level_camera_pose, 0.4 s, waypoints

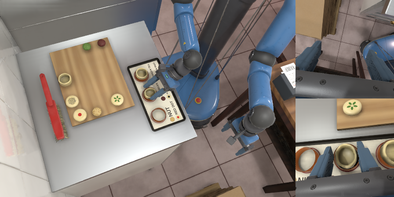R 118 1042 453, -65 68 -34, -45 1 89, 50. L 436 1004 242, -5 99 -12, -41 9 91, 94. Base. Camera 1986, 9 92 37, 99 -10 0
R530760363435568466455501589050 L609751311495599488459509591094 B500500500

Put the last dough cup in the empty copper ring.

R529759363434567467455500589064 B500500501
